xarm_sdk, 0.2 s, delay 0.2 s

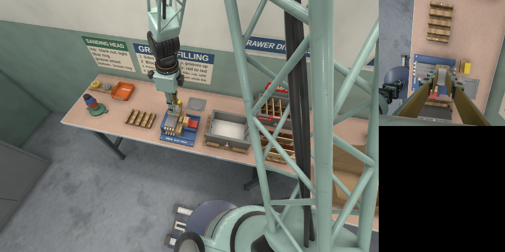R 520 424 134, 0 -1 -100, 100 0 0, 24. Camera 46 226 760, 51 12 -85, 23 -97 0
arm.set_servo_cartesian([520.2, 423.9, 133.9, 179.8, 0.6, 90.0])
arm.set_gripper_position(118)

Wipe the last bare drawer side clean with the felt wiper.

arm.set_servo_cartesian([526.5, 422.5, 128.4, 180.8, 0.6, 89.6])
arm.set_gripper_position(56)
